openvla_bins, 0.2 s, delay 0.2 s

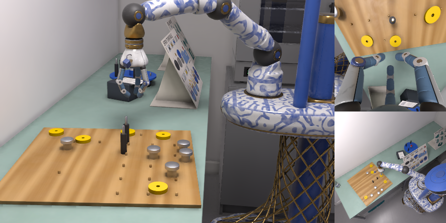R -108 -63 1364, -2 95 31, -76 -21 61, 29, tips 0 -22 146, 19 11 147, -19 12 147. Base. Camera 530, 2 -95 -32

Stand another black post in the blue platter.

128 128 128 128 128 128 51 128 128 128 128 128 128 128 128 128 128 160 128
